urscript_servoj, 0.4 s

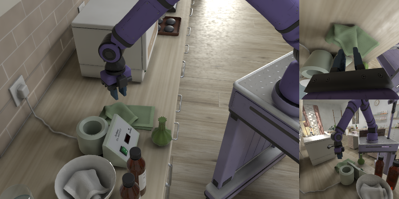R joints 30 45 -10 95 11 42 43, 754 -464 114, -2 1 -100, -100 -2 2, 24. Camera 1108 229 772, -43 -61 -67, -81 58 0
servoj([0.5190, 0.7886, -0.1812, 1.6565, 0.1936, 0.7338, 0.7549])
rq_move(191)

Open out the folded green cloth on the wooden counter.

servoj([0.5414, 0.7133, -0.1085, 1.8195, 0.1183, 0.6178, 0.5323])
